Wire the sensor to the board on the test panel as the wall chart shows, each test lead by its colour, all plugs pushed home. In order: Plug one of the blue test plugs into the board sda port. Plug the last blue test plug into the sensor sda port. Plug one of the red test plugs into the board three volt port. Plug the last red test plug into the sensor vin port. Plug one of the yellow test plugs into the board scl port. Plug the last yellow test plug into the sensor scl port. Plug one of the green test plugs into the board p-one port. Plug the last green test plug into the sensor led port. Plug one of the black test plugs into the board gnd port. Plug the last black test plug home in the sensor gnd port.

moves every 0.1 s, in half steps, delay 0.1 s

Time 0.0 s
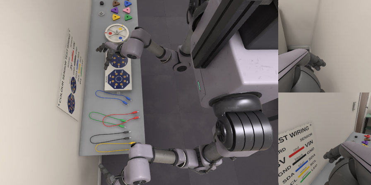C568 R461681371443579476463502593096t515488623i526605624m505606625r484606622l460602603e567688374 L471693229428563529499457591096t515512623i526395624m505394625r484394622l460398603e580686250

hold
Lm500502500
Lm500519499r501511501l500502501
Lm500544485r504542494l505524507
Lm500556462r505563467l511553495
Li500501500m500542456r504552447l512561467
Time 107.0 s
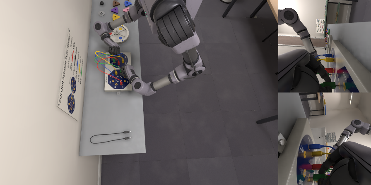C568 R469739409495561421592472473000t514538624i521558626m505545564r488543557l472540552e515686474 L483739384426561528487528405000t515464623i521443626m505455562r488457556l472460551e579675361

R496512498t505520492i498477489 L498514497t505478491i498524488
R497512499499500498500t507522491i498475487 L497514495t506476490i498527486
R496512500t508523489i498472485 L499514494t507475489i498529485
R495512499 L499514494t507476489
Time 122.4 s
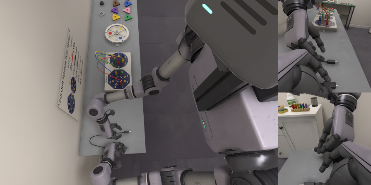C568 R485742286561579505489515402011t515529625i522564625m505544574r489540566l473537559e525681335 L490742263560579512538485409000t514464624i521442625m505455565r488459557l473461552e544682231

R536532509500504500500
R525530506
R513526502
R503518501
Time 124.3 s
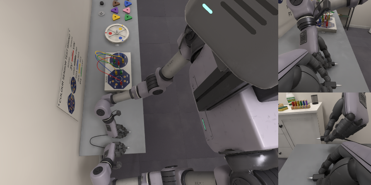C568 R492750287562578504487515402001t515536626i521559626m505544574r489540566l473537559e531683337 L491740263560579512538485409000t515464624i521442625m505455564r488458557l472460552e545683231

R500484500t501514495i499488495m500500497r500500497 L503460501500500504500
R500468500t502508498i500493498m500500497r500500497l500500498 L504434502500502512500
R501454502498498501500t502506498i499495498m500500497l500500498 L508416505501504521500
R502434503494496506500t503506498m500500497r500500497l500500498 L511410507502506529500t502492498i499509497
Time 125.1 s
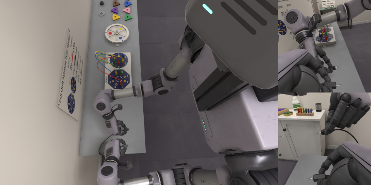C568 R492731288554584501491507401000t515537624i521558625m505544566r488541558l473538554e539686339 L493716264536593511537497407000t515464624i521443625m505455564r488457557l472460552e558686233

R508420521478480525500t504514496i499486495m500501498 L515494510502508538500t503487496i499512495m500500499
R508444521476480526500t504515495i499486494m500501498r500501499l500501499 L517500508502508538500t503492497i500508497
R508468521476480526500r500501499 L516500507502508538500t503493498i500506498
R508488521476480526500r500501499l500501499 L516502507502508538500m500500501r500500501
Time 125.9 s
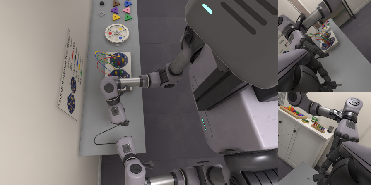C568 R493714296521596481521477405000t515537624i521558625m505545562r488543556l472540551e548687350 L497714267483598512522516404001t516465624i521443625m505455564r488457557l472460551e583688235

R507500519477480528500 L516502507502508541500t502491497i499508497
R507502519479480527500 L514504508502508541500t502493498i500507497
R506502522479482527500 L514504508501506539500t502492498i499508497
R506502522477482528500 L513504506501506539500t502493498i500507498
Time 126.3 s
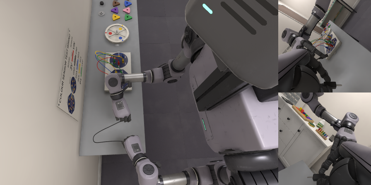C568 R494714299505595468539469414001t516536624i521558625m505545563r488543557l472540551e552687356 L499714269457589516511522403000t515464624i521443625m505455564r488457557l472460551e597685237

R506502522477480528500 L513504506502508541500
R505502520477480528500 L513504506502508538500t501492498i499508497
R505502520476482526500 L513506506501506537500
R506504522478482525500 L510504505502504529500t501493498i499507497
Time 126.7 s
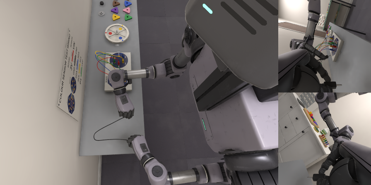C568 R495714303492588453557465426001t516536624i521558625m505545563r488543557l472540552e556686363 L501714270435573520499525403000t516464624i521443625m505455564r488457557l472460551e607682240

R505504520479482527500 L507504503501504521500
R503504520477482528500 Ll500500501
R504504518477482528500
R505502520479482527500 L501500502498500501500
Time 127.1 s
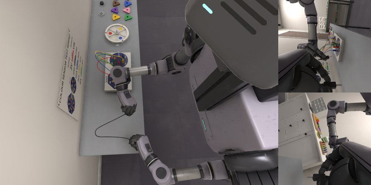C568 R496714307483576438573467440001t516536624i521558625m505545563r488543557l472540552e558685369 L502714271425562522493526404000t515464624i521443625m505455564r488457557l472460551e611680242

R504502518481482526500
R502502515484486519500
R501502509489490513500
R500502504
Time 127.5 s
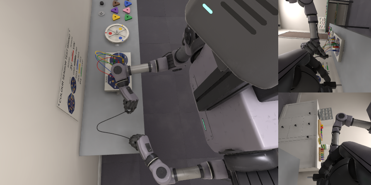C568 R496714310479563425584473454001t516536624i521558625m505545563r488543557l472540552e559684372 L502714271424562522492525403000t515464624i521443625m505455564r488457557l472460552e611680242

hold
hold
hold
B500497500
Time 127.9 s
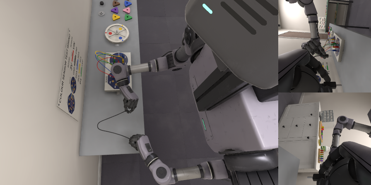C568 R496714311479561424586475456001t516536624i521558625m505545563r488543557l472540552e559684373 L502714271424562522493525403000t515464624i521443625m505455564r488457557l472460552e611680242

B500491500
B500482500
B500472500
B501462500
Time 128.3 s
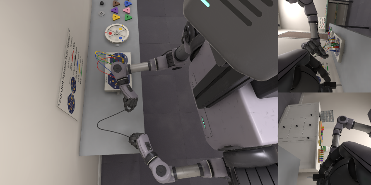C568 R496714314479561424586475456001t516536624i521558625m505545563r488543557l472540552e558684376 L501714274424562522492525403000t515464624i521443625m505455564r488457557l472460552e611680246

Rt500507498m500499501 B501453500
B501445500
B500439500
B500433500
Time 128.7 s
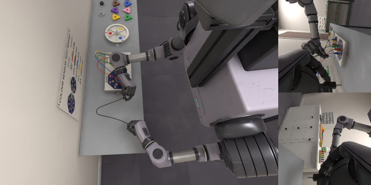C568 R493714331479561424586475456000t515536624i521558625m505544564r488543557l472540552e555684394 L498714292424562522492525403000t515464624i521443625m505455564r488457557l472460552e608680263

B501430500
B501429501
B501429501
B501428500
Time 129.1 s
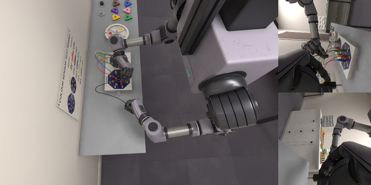C568 R488714360479561424586475456000t515536624i521558625m505544564r488543557l472540552e550684422 L494714321424562522493525403000t515464624i521443625m505455564r488457557l472460552e603680292

Rt502506499 B501430500
B501432500
B500436500
B500442500
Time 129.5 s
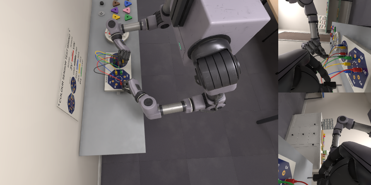C568 R484714389479561424586475456000t515536625i521558625m505544564r488543557l472540552e546684450 L489714349424562522493525403000t515464624i521443625m505455564r488457557l472460552e599680320

B500449500
B501456500
Lt503493498m500500501 B501466500
B500475500
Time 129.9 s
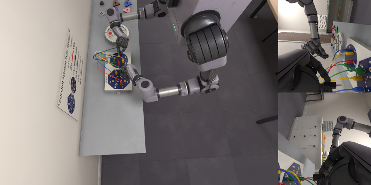C568 R480714411479562424586475456000t515536625i521558625m505544564r488543557l472540552e542684472 L486714371424562522493525403000t515464624i521443625m505455564r488457557l472460552e595680342

B500486500
hold
hold
hold
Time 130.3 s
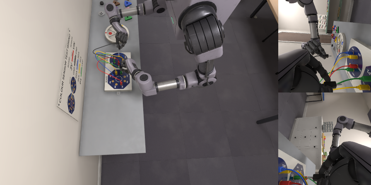C568 R479714418479561424586475456000t515536625i521558625m505544564r488543557l472540552e541684479 L485714378424562522493525403001t516465625i521443625m505455565r488457557l472460552e594680349

Rt502507498
hold
hold
hold
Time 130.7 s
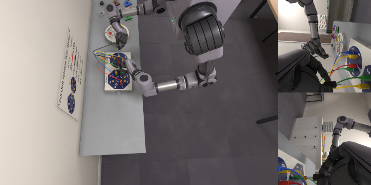C568 R479714417479561424586475456000t516536625i521558625m505544564r488543557l472540552e541684479 L485714378424562522493525403001t516465625i521443625m505455565r488457557l472460552e594680349

R510500505500502500500 L507500500500502500500
R521500511500504500500 L517500501500504500500t501492498
R537502519500506500500 L531502505500506500500
R543508525500508500500 L536510506500508500500
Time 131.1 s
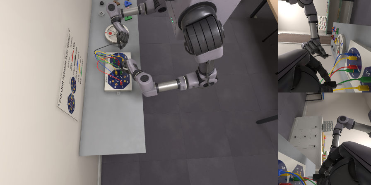C568 R482714418478561424585475454000t516536625i521558625m505544564r488543557l472540552e544683481 L487714378425562523491525404001t516465625i521443625m505455565r488457557l472460552e595679348

R522524521500508500500 L526534505502508499500
R489544513 L509558504
R454560502 L490572499
R438570498t502508498i499493498m500501499 L486574499m500500499l500500499
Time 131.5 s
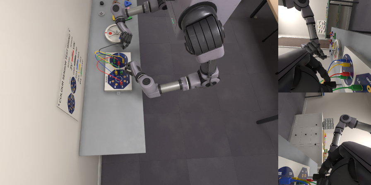C568 R484720422474561425583474451000t516536625i521558625m505544564r488543557l472540552e549681485 L491722379426562527487526404000t516464625i521443625m505455565r488457557l472460552e597678348

R438570493t502510497i499491497 L490564499
R445560491t502511496i499490496r500500499 L497548499t501490497i499509497
R458540485t502513495i499488495l500500499 L500530500t501492498i499507498
R473522483t502514495i499486495 L500518500
